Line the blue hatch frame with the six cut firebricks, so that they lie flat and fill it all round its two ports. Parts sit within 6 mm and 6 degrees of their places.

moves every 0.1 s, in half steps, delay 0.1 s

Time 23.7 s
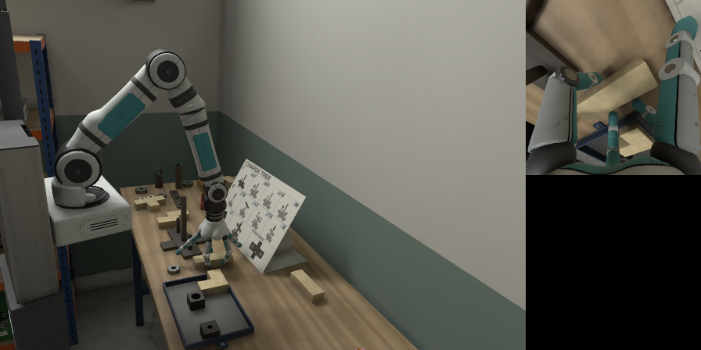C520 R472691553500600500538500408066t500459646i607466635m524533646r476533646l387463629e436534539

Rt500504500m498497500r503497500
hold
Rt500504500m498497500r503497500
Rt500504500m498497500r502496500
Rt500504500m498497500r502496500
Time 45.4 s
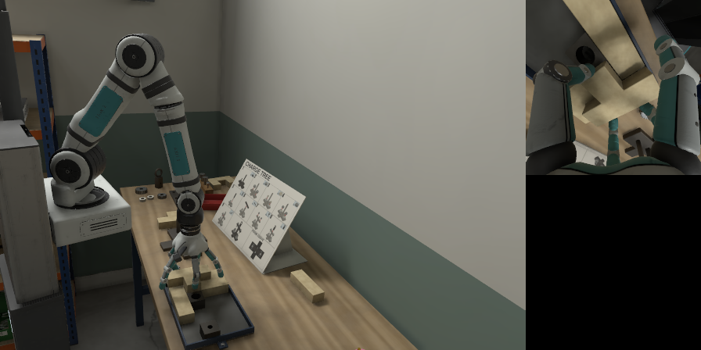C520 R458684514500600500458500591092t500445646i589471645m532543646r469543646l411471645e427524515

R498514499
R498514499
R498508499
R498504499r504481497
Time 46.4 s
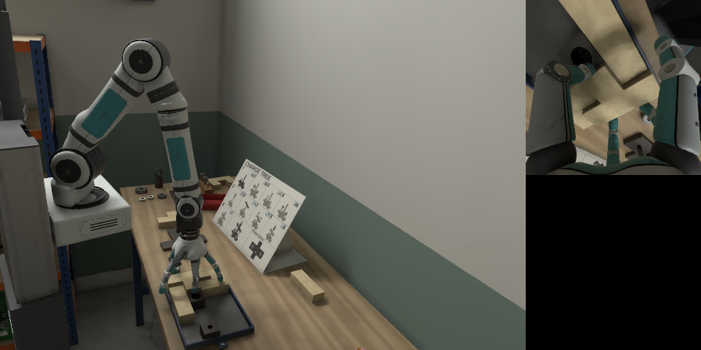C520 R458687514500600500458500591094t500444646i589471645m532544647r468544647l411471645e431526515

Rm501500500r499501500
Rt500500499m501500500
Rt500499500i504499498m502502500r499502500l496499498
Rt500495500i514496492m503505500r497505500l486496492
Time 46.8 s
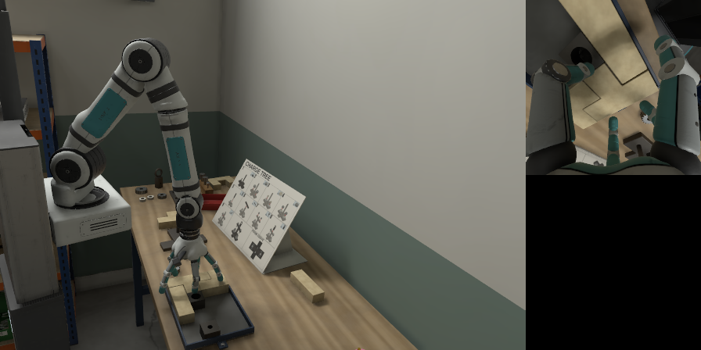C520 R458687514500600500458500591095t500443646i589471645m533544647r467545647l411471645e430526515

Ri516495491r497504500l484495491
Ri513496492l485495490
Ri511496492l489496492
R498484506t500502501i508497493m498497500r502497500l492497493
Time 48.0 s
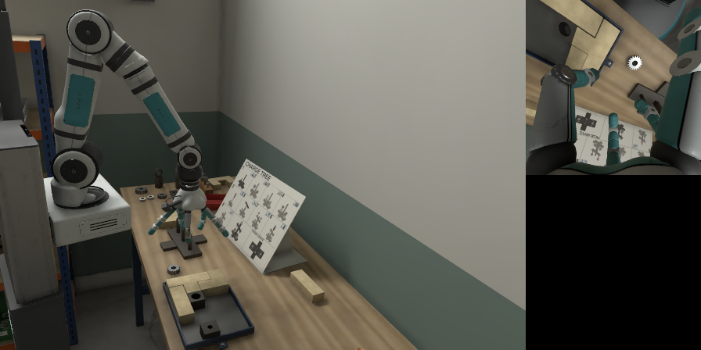C520 R455652538503600500507500600073t500455647i613463629m526536647r474536647l387463629e391511520

R514434593515560484500t500501500i500501500m499499500r501499500l500500501
R509452595519560484500t500504500i499501501m498497500r502497500l501501501
R499466600524562488500t500498501i501499499m501502501r499501501l498500498
R481480602526562495500i501499499
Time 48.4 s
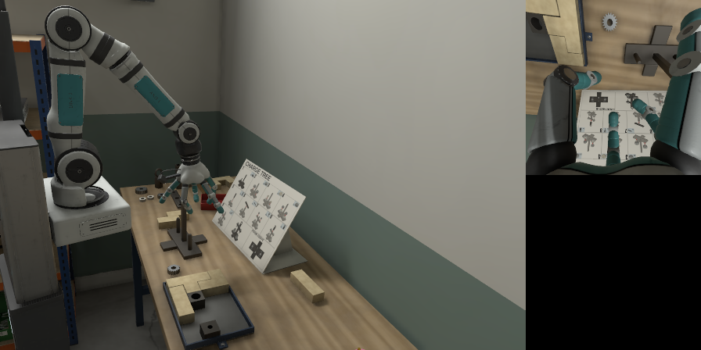C520 R457641559516598508549485586066t500459646i612464630m524533646r476533646l388464630e381511517

R464488600525562501500
R449496596525564507500m501501500r499501500
R438502592525564512500
R429508591525562514500
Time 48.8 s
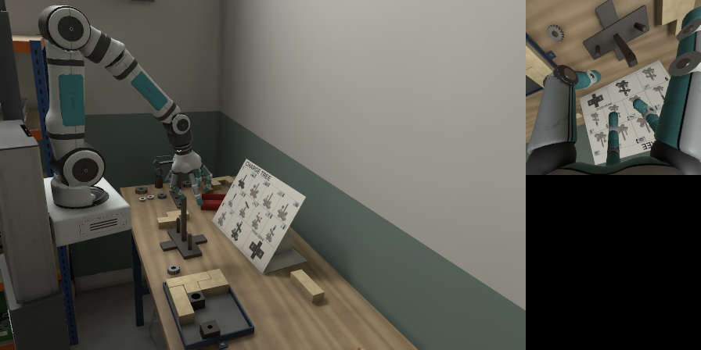C520 R447639580518597516583476551070t500457647i612463629m525535647r475535647l387464629e381511517

R426514590524560515500
R424522589525560518500
R423534591524560522500
R427550590517558523500
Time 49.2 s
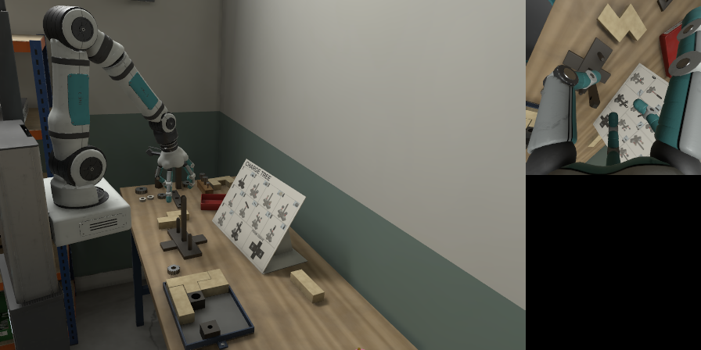C520 R432643597517596524597480511070t500457647i612463629m525535647r475535646l387464629e383511520

R440566586505554526500
R460578572495546526500
R481584555485538522500
R499580536484528515500
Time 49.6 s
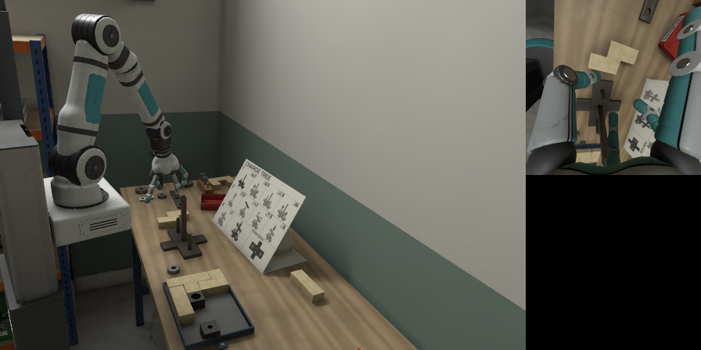C520 R421657614509598519597496474070t500457647i612463629m525535647r475535646l387464629e391515540

R509568522488518508500
R509546510494508504500
R504520501499502502500
hold
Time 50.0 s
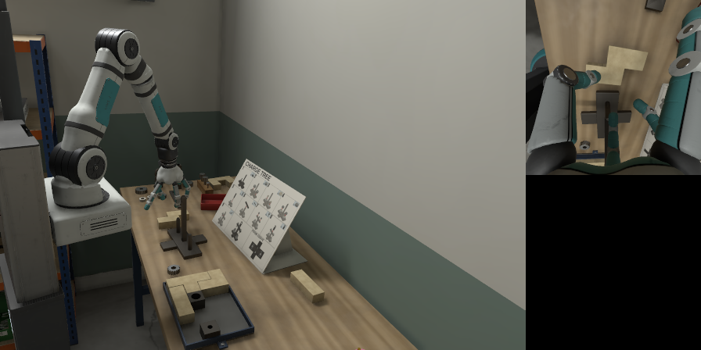C520 R422670619504599510593500463070t500457647i612463629m525535647r475535646l387464629e398524559

R500498496
hold
hold
R499534508492500503500
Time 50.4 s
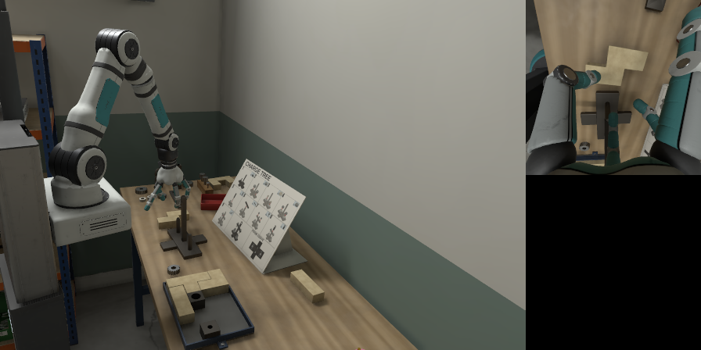C520 R422670618504599510593500463070t500457647i612463629m525535647r475535646l387464629e398523559

R500568517487502506500
R500582517485502505500
R499572508490500505500
R500556500
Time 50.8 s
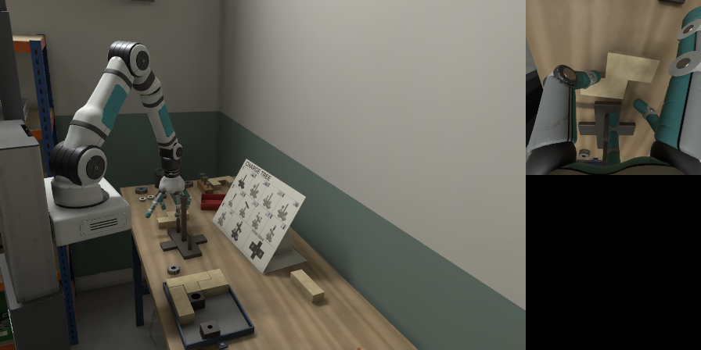C520 R422684621501600501593500463070t500457647i612463629m525535647r475535646l387464629e402532570

R499538497499500502500
R499518497500500500500
hold
hold
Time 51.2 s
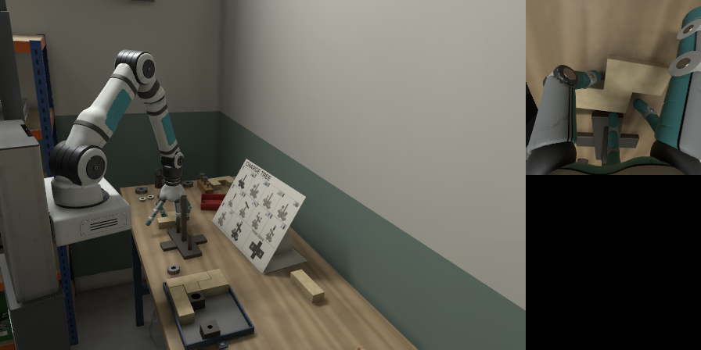C520 R422691622500600500593500463070t500457647i612463629m525535647r475535646l387464629e404539576

Rt500502500m499499500r501499500
Rt500505500m497496500r503496500
R501500498t500505500
Rt500505500m497496500r503496500
Rt500505500m497496500r503496500
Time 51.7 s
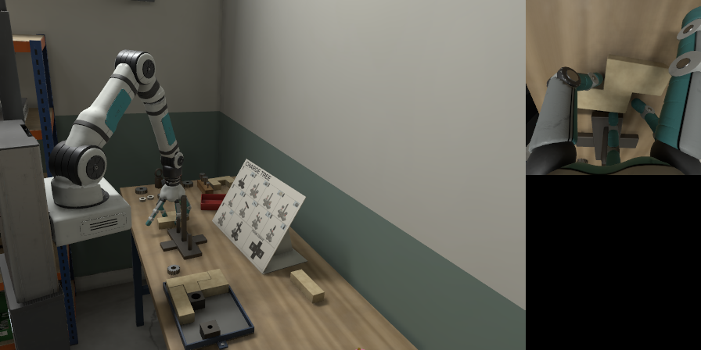C520 R422692622500600500593500463061t500462647i612463629m523531647r477531646l387464629e404539577

Rt500505500m497496500r503496500
Rt500505500m497496500r503496500
Rt500501500m497496500r500500499
Rt500499500m497496500r500501500
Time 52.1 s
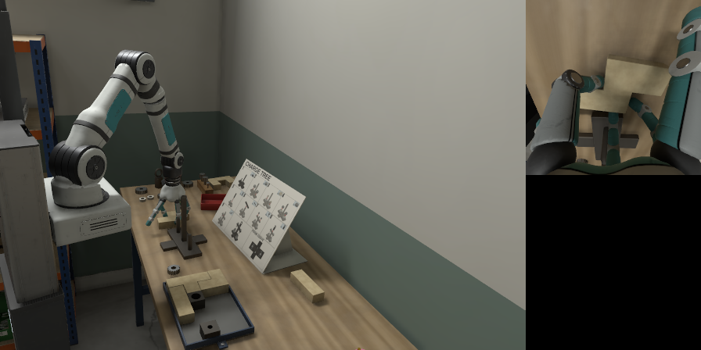C520 R422691622500600500593500463053t500466647i612463629m520527647r479529647l387464629e404539577

Rt500506498m498497499r503496499l501500501
Rt500515494i496502504m494491495r508489496l505501504
Rt500523489i494502505m490486491r512483492l506502505
Rt500523489i494502505m488484491r512483492l506502505
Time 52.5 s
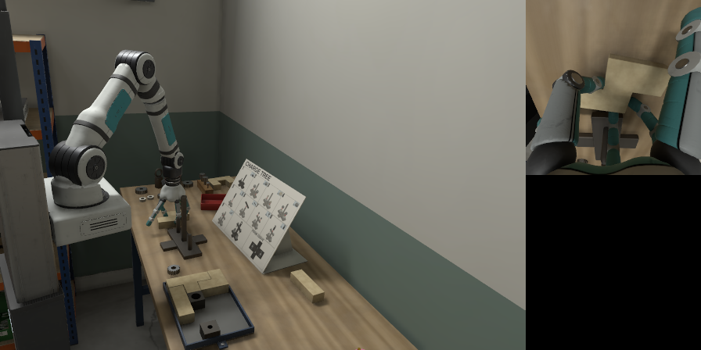C520 R422692622500600500593500463049t500468646i611464631m519526646r480527646l390464631e404539577

Ri494502505l506502505
Ri494502505r512484492l506502505
Rt500521490i494502504l506502504
Ri494502504l506502504
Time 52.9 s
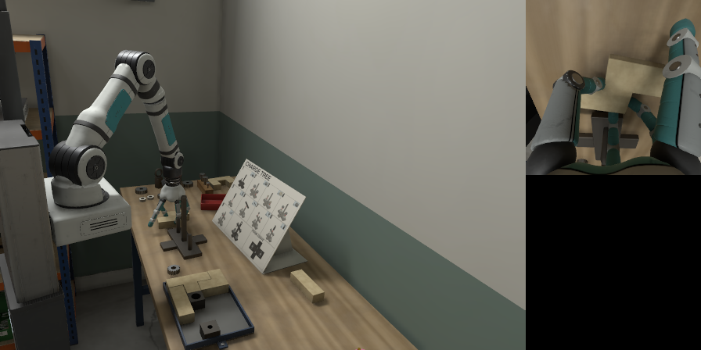C520 R422692622500600500593500463048t500469646i603466637m519525646r480527646l397467637e404539577

Ri494502504l507502504
Ri493502504l507502504
R500494496i493502504l507502504
Rl507502503
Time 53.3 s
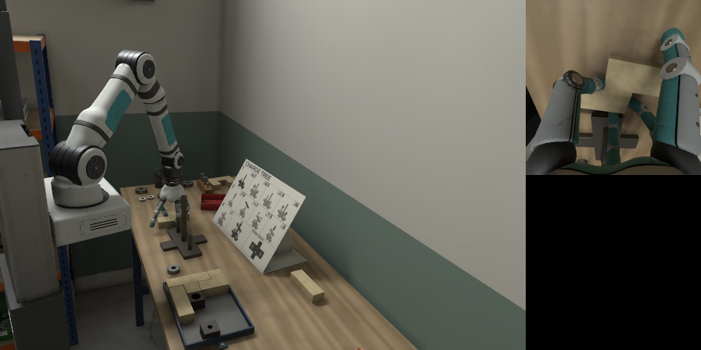C520 R422692622500600500593500463048t500469646i595469642m519525646r480527646l405469642e404539577

Ri496501502l505502503
hold
hold
R500470494i498501501r513484491
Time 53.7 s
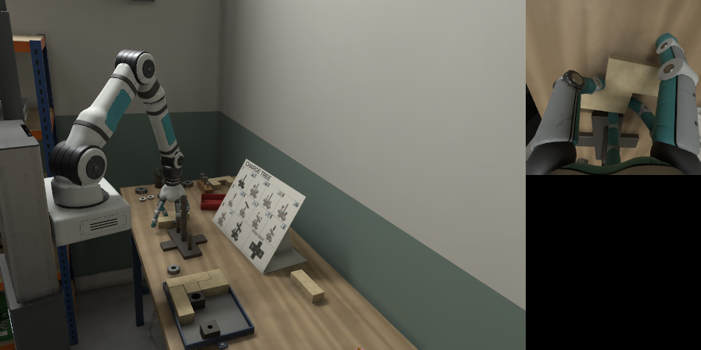C520 R422691621500600500593500463048t500469646i591470644m519525646r480527646l410471645e404539576

R500442487
R499418480505500498500
R499406474513500494500
R500402466526500488500
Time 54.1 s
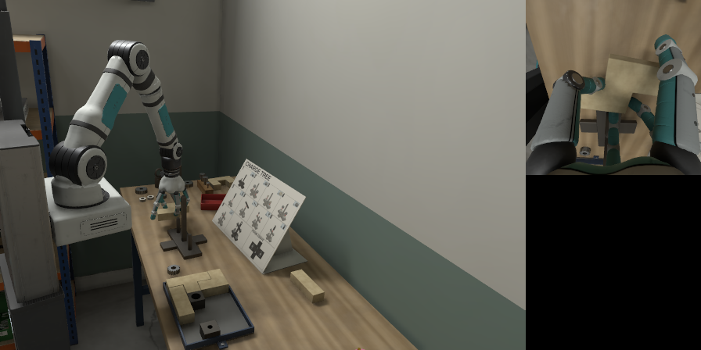C520 R422676618502600504593500463048t500469646i590471645m519525646r481527646l411471645e400527564

R500406460538500484500
R502404454534500485500
R507398447521500489500
R513398438507500494500
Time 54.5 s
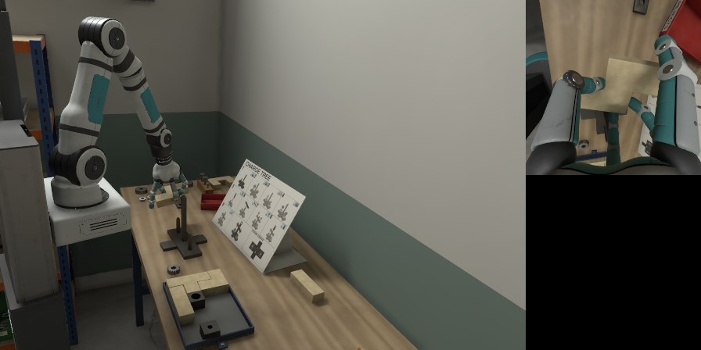C520 R423655609512596526593498463048t500469646i589471645m519525646r481527646l411471645e390514537

R519402426494500498500
R529414413487500501500
R537434401479500505500
R545456391476500508500
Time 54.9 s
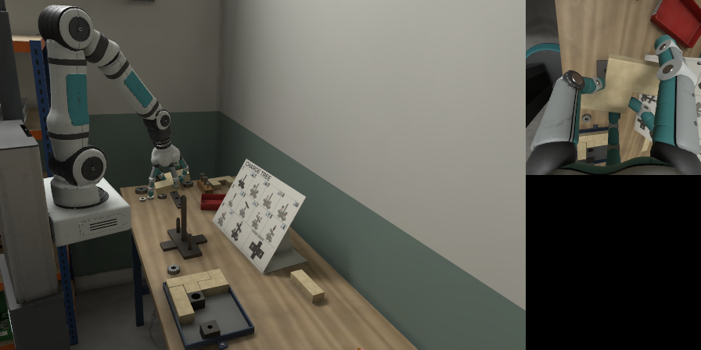C520 R428639594512597522593496463048t500469646i589471645m519525646r481527646l411471645e381511518

R551476387475500510500
R555494384477500510500
R556506384481500512500
R556514384486498510500
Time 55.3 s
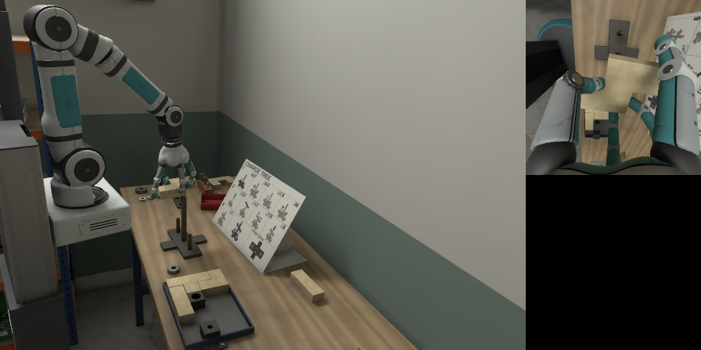C520 R439636567504600505593498464048t500469646i589471645m519525646r481527646l411471645e375511512

R556520384491498507500
R556528384494498504500
R558536387
R559544390496498499500
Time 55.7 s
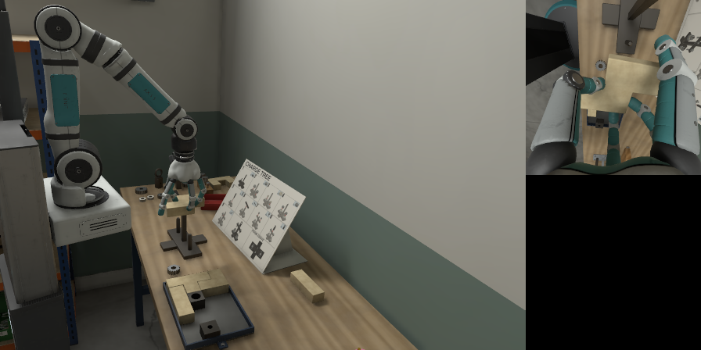C520 R451642543500600501594500465048t500469646i589471645m519525646r481527646l411471645e380511516

R557552393498498495500m487485491
R556558397498498489500
R555562401497498484500
R554566403497498484500
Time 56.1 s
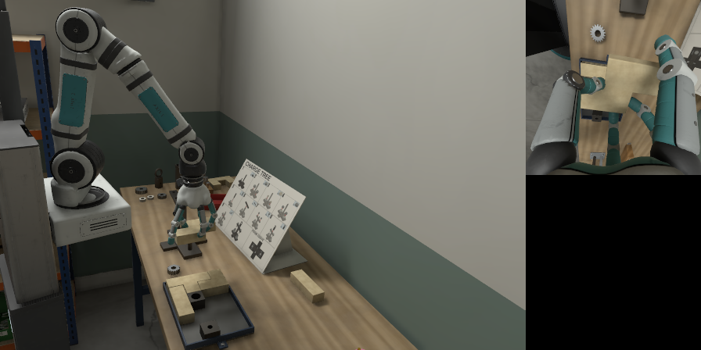C520 R463654521507600501594494467048t500469646i589471645m519525646r481527646l411471645e395512517

R552568406496498488500
R550566412497498497500
R545562421498500512500
R540556434499500519500
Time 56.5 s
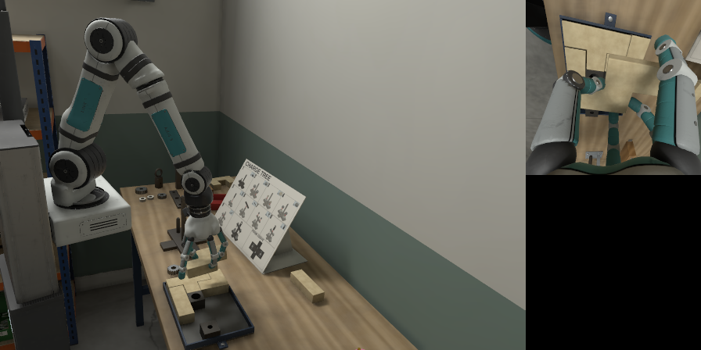C520 R473668503508600500594492468048t500469646i589471645m519525646r481527646l411471645e416518511

R533550446501500515500
R524542458501500509500
R516536468
R510526480
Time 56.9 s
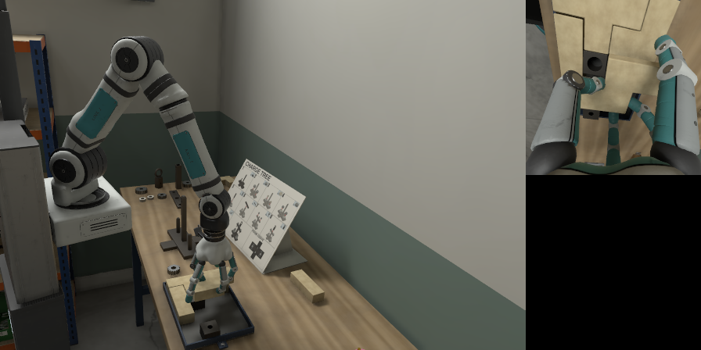C520 R479677493500600501595501468048t500469646i589471645m519525646r481527646l411471645e429527505

hold
R498500499
Rt500520491r513484491
hold
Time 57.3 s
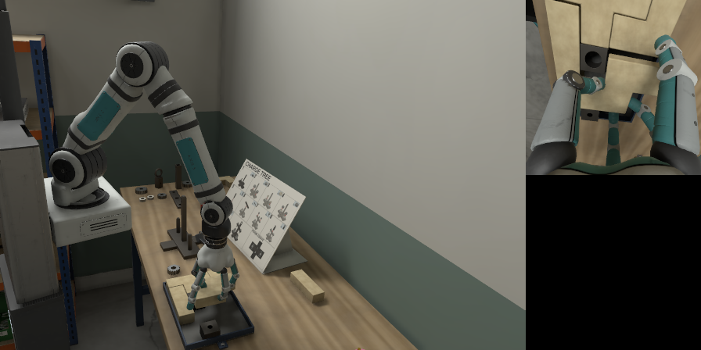C520 R479679492500600500595500468048t500469646i589471645m519525646r481527646l411471645e431528504

hold
hold
R497498501
hold
hold
R499498502
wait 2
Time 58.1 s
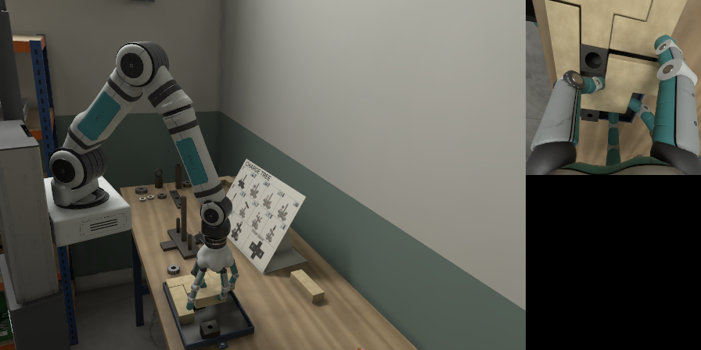C520 R479679493500600500595500468048t500469646i589471645m519525646r481527646l411471645e431528504

R498504499502500501500
R498510499
R498516499
R497518501
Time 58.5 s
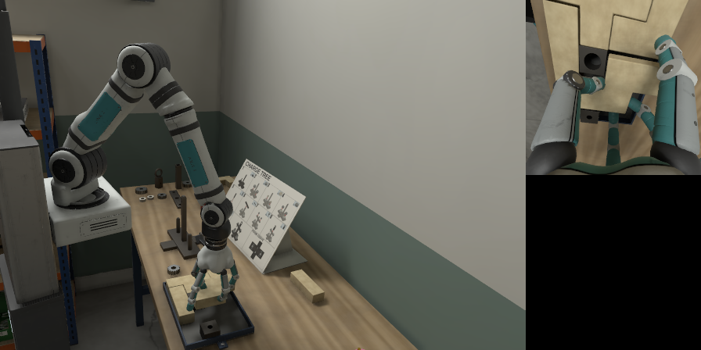C520 R479681493500600501595501468048t500469646i589471645m519525646r481527646l411471645e432529504

R495516502
R495512502
R496512500
R496512500
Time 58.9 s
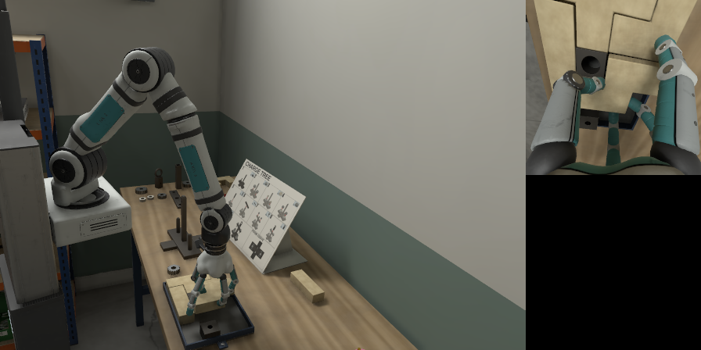C520 R479685493500600501595501468048t500469646i589471645m519525646r481527646l411471645e435531503

R498508499
hold
hold
Rt500515494m490488494r510488494
Rt500505498m496496498r504496498
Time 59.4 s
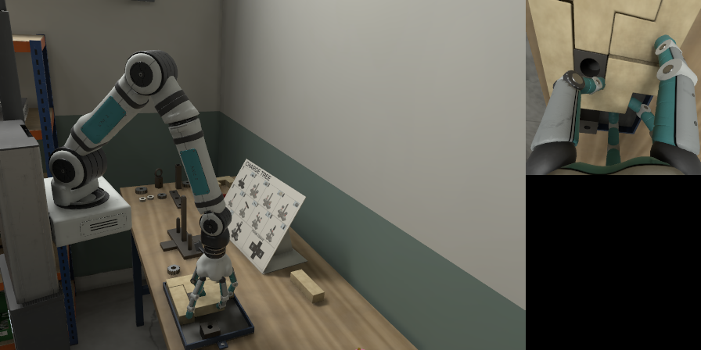C520 R479687493500600501595501468048t500469646i589471645m519525646r481527646l411471645e437532503

Rt500499500m500501500r500501500
hold
Rm500501500r500501500
Rt500499500
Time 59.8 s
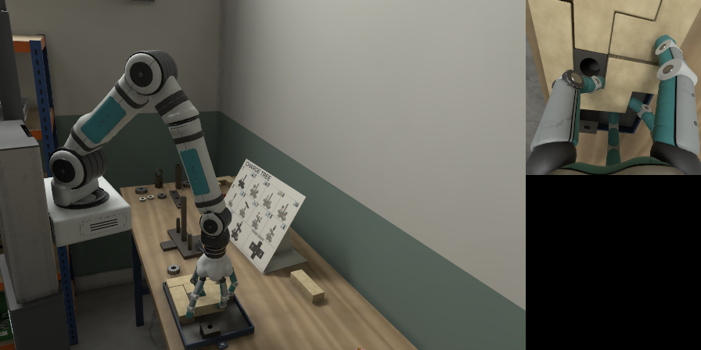C520 R479687493500600501595501468052t500467646i589471645m520527646r480529646l411471645e437532503

Rt500496500i507498496m502503500r498502500l493498496
Rt500493500i513496492m504505500r496504500l487496492
Ri513496492r497503500l484495490
Ri513496491l487496491
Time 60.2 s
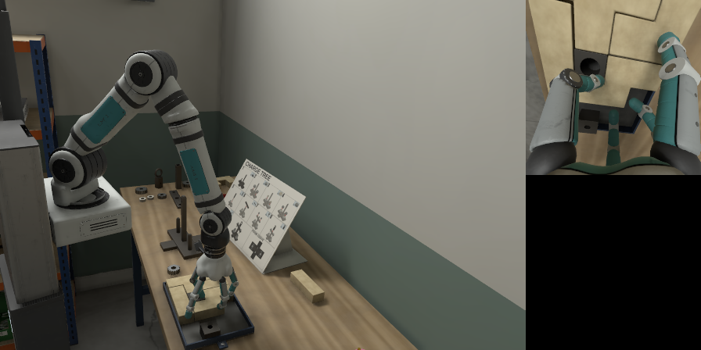C520 R479687493500600501595501468057t500463646i595469642m521529646r478530646l405470642e436532503

R500494500t500498500i510497493m501502500r499501500l490496492
R510470497500504500500i508497494l492497494
R522444491499510497500i506498495
R539432487497526490500l497499497
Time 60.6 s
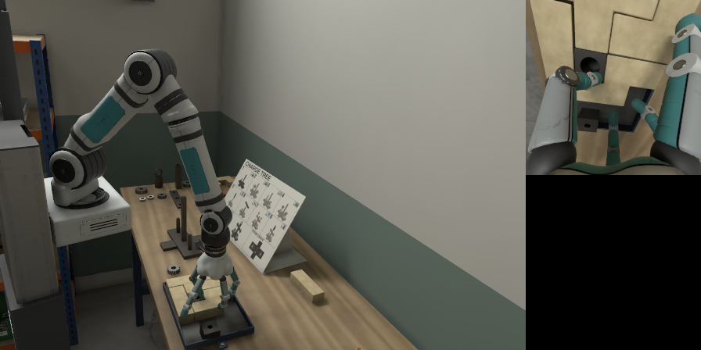C520 R480683493500600501594500466065t500459646i611464631m524533646r477533646l389464631e433529504

R553430484498542482500
R556440483498548471500
R552452481497550463500
R552460481501550464500i502499498
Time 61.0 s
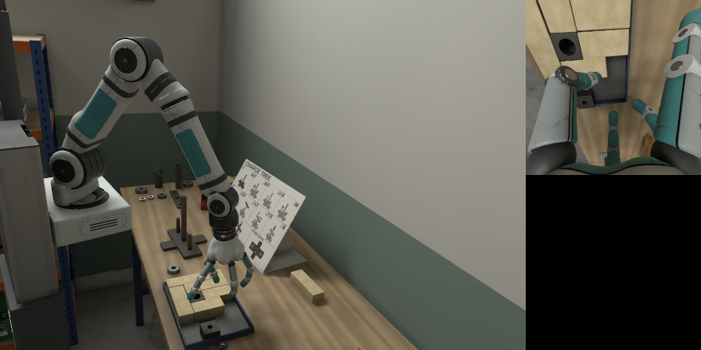C520 R492669489516599497578486440065t500459646i611464631m524533646r476533646l388464629e425523505

R556464483506552468500
R560470482512556479500
R567474482518558487500
R570482486521560491500
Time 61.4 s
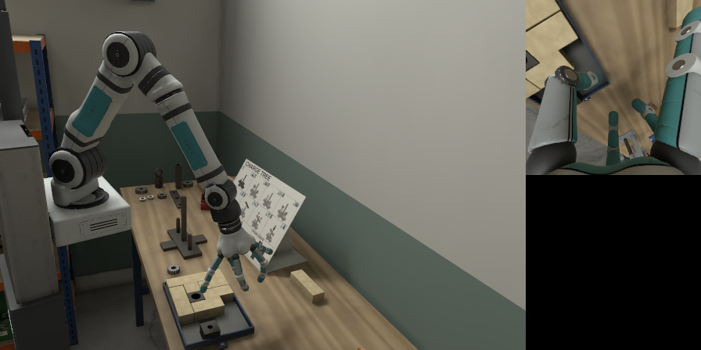C520 R505662485532594492544478413065t500459646i613463629m524533646r476533646l388464629e425523505

R569492494521560491500
R568500506522560493500
R566508518524558494500
R558514533524558492500
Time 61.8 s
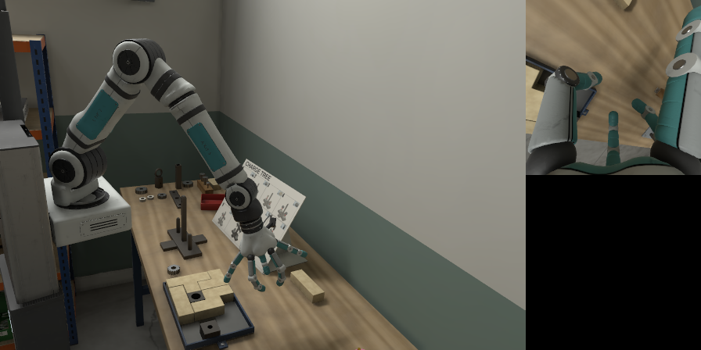C520 R518661484534594492506490401065t500459646i613463629m524533646r476533646l388464629e430527505

R552516543524560492500
R549516553526560493500
R545518557527558495500
R545518562529558498500
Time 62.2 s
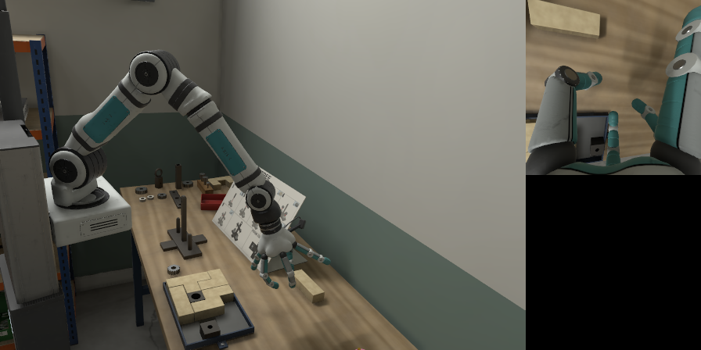C520 R531665493535593494463508407065t500459646i613463629m524533646r476533646l388464629e438533507

R546516566528558500500
R547514569527554502500
R545512568523548502500
R538510559516538502500
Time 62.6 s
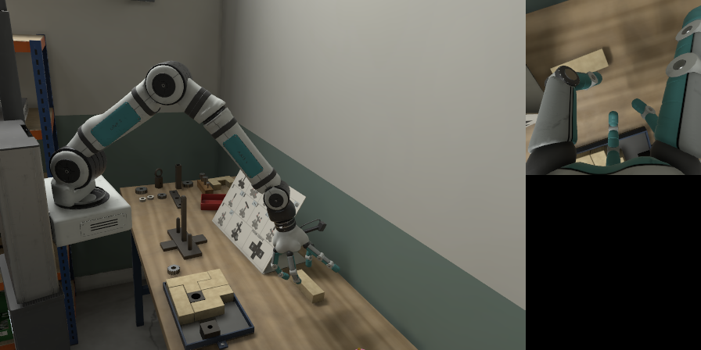C520 R543669509533594499426525438065t500459646i613463629m524533646r476533646l388464629e448542514

R530508550513528500500
R517502528507516498500
R503498510
hold
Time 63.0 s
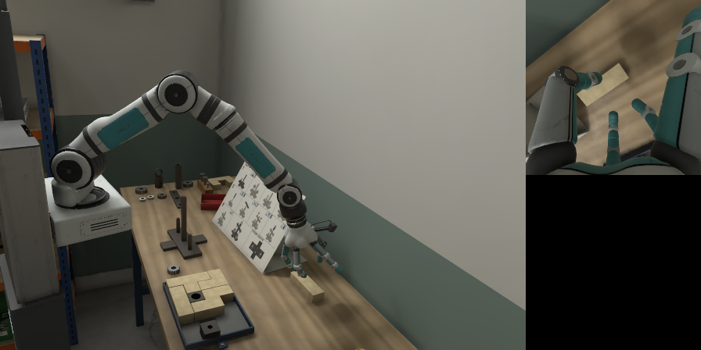C520 R548671518532595500416529454065t500459646i613463629m524533646r476533646l388464629e450545517

hold
R511522500501500515500
R523548500499498530500
R528560500499498538500
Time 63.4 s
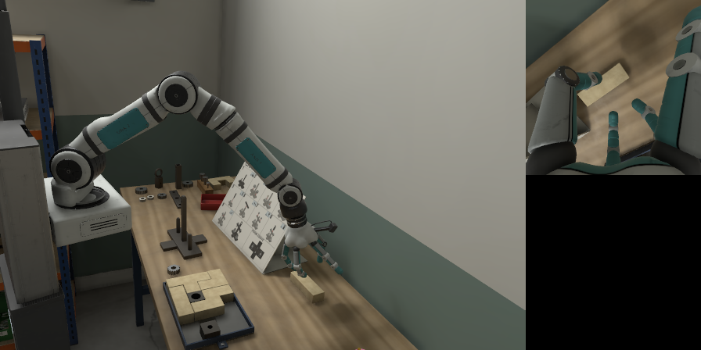C520 R549672518529596501415526454065t500459646i613463629m524533646r476533646l388464629e452548517

R522556498499498538500
R511550498500498528500
R504546500501500515500
R500536500500500506500
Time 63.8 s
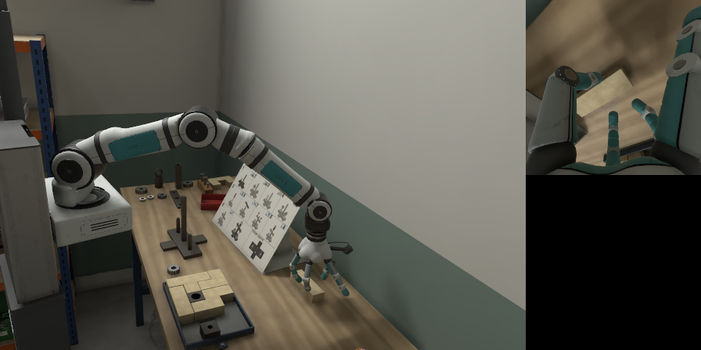C520 R553685517503600500412503453065t500459646i613463629m524533646r476533646l388464629e464569517

R497528501m500499500
R497514501t500504500m498497500r502497500
Rm497496500
Rt500504500r502497500
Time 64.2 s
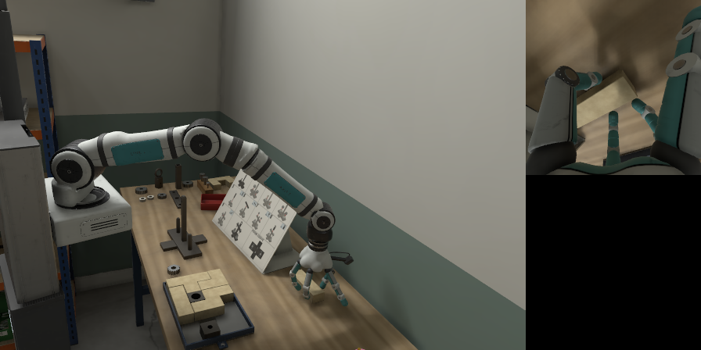C520 R553692518500600500412500453063t500460646i613463629m523532646r477532646l388464629e466576517

Rt500504500m497496500r502497500
Rt500504500m497496500r502497500
Rt500504500m497496500r502497500
Rt500504500m497496500r502497500
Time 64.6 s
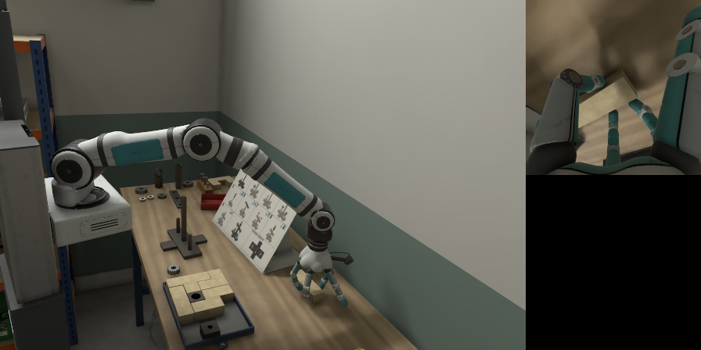C520 R553692518500600500412500453051t500467646i613463629m519527646r480528646l388464629e466576517

Rt500504500m497496500r502497500
Rt500499500m500499500r502497500
Rr502497500
Rm501500500r503496501
Rt500503499i499500500m498497499r501499499
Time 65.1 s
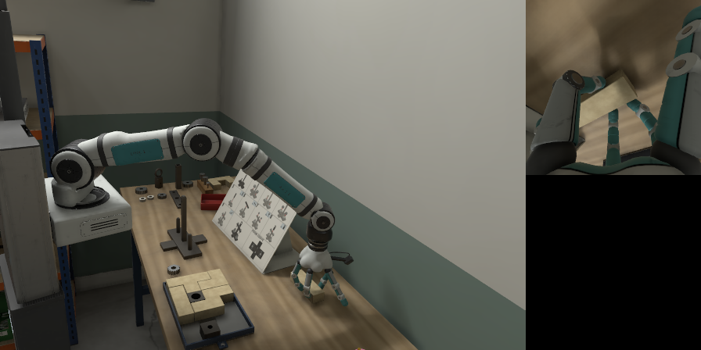C520 R553692518500600500412500453047t500467647i613463629m518525647r482525647l388464629e466576517

Rt500512496i497501502m493491496r505493496l502501502
Rt500520491i495502505m489485492r509487492l504501504
Rt500523489i494502505m488483490r510484491l506502505
Ri494502505m490484491l506502505
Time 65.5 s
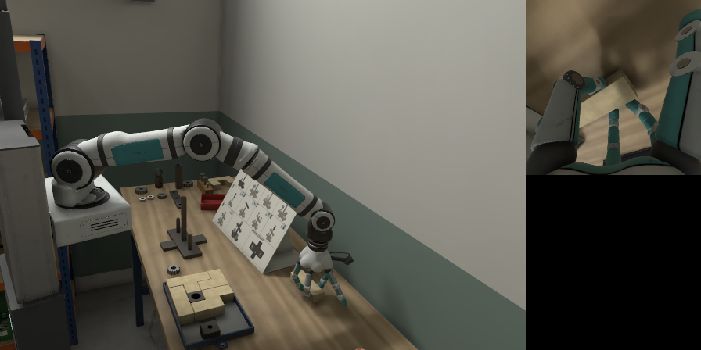C520 R553692518500600500412500453042t500469646i610464632m516523646r484523646l391465632e466576517

Ri492503506m490483491l506502505
Ri496501503m491483491l506502505
Ri499500501l506502504
Rl506502504
